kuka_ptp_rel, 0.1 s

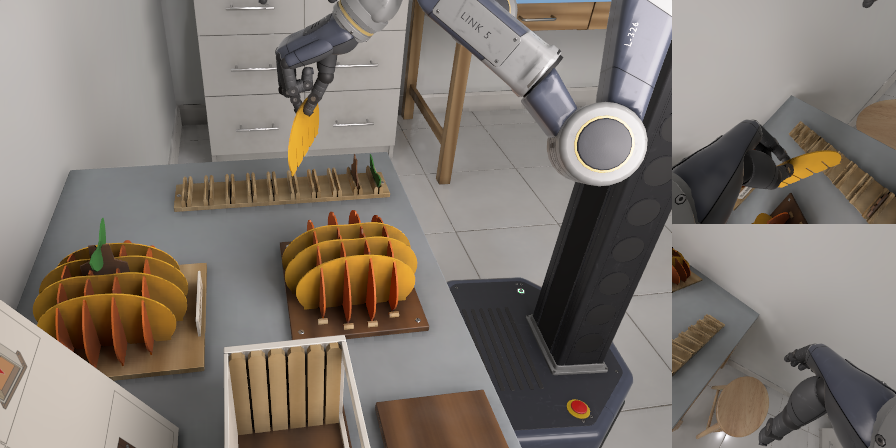R joints -47 41 46 110 -28 -98 -16, 500 -138 252, 0 0 -100, 100 0 0, 96, tips 15 -12 123, 21 106 124, 4 106 125, -13 107 122, -28 104 102. L joints 45 32 -66 109 19 -80 20, 501 136 179, 7 -2 -100, -98 20 -7, 0, tips 15 -41 124, 16 -53 126, 7 -44 65, -10 -41 58, -22 -41 52. Torso joints 617. Base. Camera 530 898 539, -8 -80 -60, -100 8 3

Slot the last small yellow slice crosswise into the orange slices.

L: PTP_REL {A1 4.39, A2 1.85, A3 0.04, A4 -0.92, A5 8.92, A6 0.46, A7 -9.20}
